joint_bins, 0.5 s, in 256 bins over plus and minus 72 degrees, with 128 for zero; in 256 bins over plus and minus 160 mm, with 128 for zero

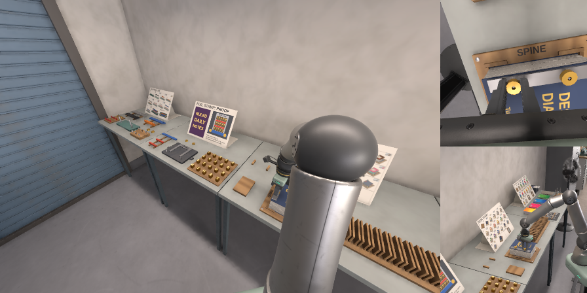R joints 19 16 -10 115 4 49 108, 428 -198 94, 0 0 -100, 66 -75 0, 20. Torso joints 473. Base. Head -9 34. Camera 20 137 654, 82 -12 -56, -15 -99 0

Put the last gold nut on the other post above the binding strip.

120 128 118 128 132 128 198 21 128 128 128 128 128 128
